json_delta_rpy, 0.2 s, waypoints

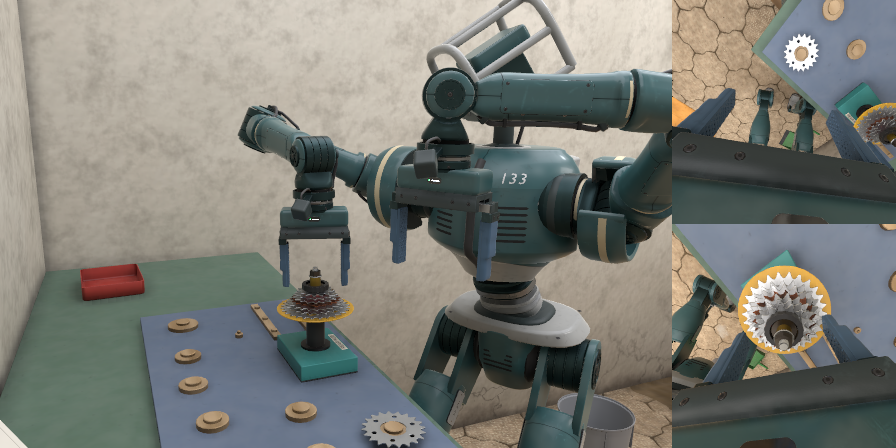R 387 -171 162, 0 1 -100, 65 -76 -1, 87. L 455 98 253, 1 -1 -100, 0 -100 1, 110. Base. Camera 1084 428 445, -77 -61 -20, -62 78 0

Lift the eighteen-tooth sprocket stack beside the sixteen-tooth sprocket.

{"right": {"position": {"x": 0.0, "y": 0.0, "z": -3.5}, "rotation": {"roll": 0.0, "pitch": 0.0, "yaw": -0.1}}, "left": {"position": {"x": 0.0, "y": -0.1, "z": 0.1}}, "base": {"forward": 0.1, "left": 0.1, "turn_left": 0.0}}
